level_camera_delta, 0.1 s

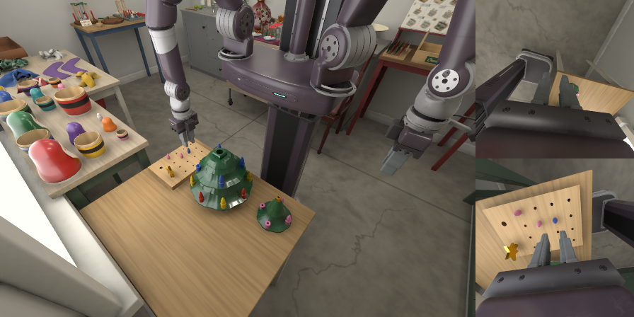R -192 553 656, 1 100 0, 67 0 74, 22. L 381 378 364, -1 100 1, -57 0 -82, 22. Base. Camera 1429, 1 70 71, 100 -1 0

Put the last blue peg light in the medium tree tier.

R490522514500496501500 L499500500500500500500 B500500500
